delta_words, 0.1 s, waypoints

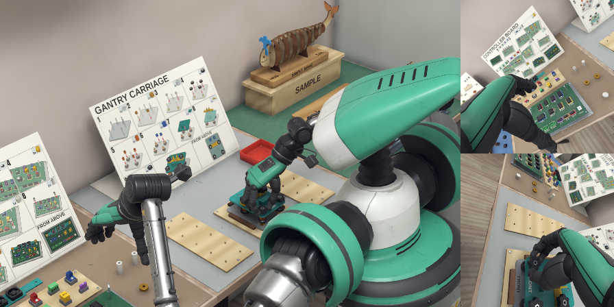R 70 1158 1576, 0 100 0, -92 0 -38, 18, tips 14 31 124, 24 64 125, 5 63 124, -9 40 63, -21 39 56. L -216 949 1169, 0 100 0, 73 0 -68, 96, tips 15 12 123, 21 -106 124, 4 -106 125, -13 -107 122, -28 -104 102. Base. Camera 2065, -1 53 85, 100 1 0

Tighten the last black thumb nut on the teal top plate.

R down 1 near 1 cw 17 close 15t502518494i498489497m500491496r499500496l501501497 L right 0 B500500500
